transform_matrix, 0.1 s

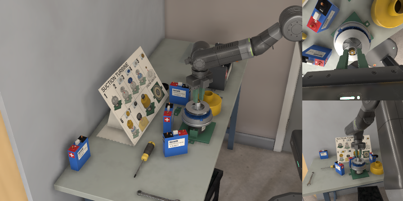R 598 -98 179, 0 0 -100, -76 -65 0, 21. Camera 635 1287 1129, 10 -82 -57, -99 -10 -3
matrix: 0.652 -0.759 0.001 0.598 -0.759 -0.652 0.002 -0.098 -0.001 -0.002 -1.000 0.179; gripper: 0.021

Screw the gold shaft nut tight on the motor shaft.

matrix: 0.650 -0.760 0.001 0.598 -0.760 -0.650 0.003 -0.098 -0.001 -0.003 -1.000 0.179; gripper: 0.010
